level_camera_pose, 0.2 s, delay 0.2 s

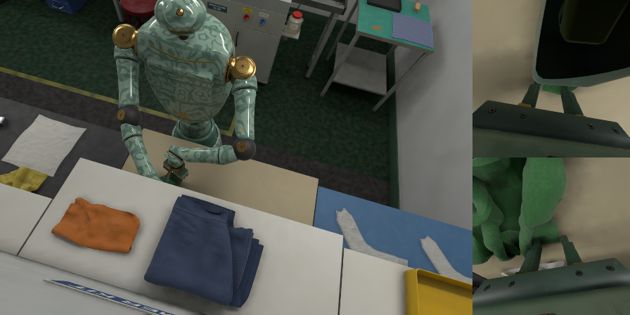R -248 1179 316, -7 95 -29, 96 -1 -26, 40. L -171 1183 476, -10 99 -12, -79 -1 61, 39. Base. Camera 1198, 9 89 46, 99 -10 0
R438795329493595471596499474040 L457796369490599488421499561039 B500500500

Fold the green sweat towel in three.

R438796329493595471596499474040
